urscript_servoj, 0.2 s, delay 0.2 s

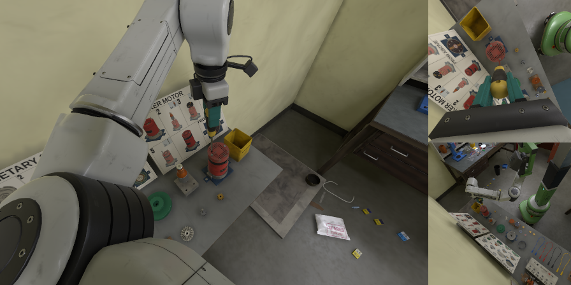R joints -60 82 73 83 -80 -106 -125, 834 162 355, 0 0 -100, -97 -24 0, 31. Torso joints 586. Base. Head -6 52. Camera 517 187 650, 61 -6 -79, -10 -99 0
servoj([-1.0445, 1.4290, 1.2701, 1.4569, -1.3879, -1.8477, -2.1744])
rq_move(171)
set_torso([0.586])
set_base([0.000, 0.000, 0.0000])
set_head([-0.1039, 0.9078])

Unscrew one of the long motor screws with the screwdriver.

servoj([-1.0482, 1.4327, 1.2765, 1.4556, -1.3985, -1.8432, -1.2370])
rq_move(197)
set_base([0.000, 0.000, -0.0002])
